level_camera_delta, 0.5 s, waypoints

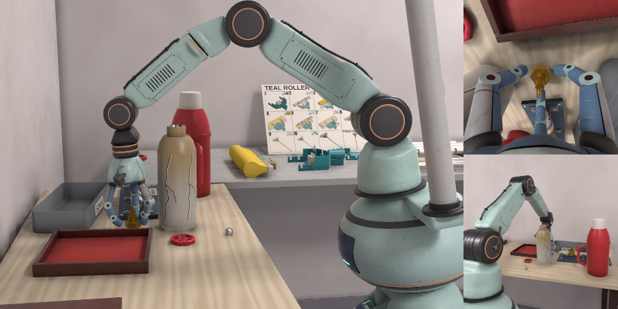R -235 415 1419, 7 100 2, -84 5 54, 50, tips 0 -33 147, 29 17 147, -28 17 147. Base. Camera 1227, 0 18 98, 100 0 0

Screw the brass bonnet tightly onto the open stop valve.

R500507500500499501490t500506500i495497500m504497500 B500500500
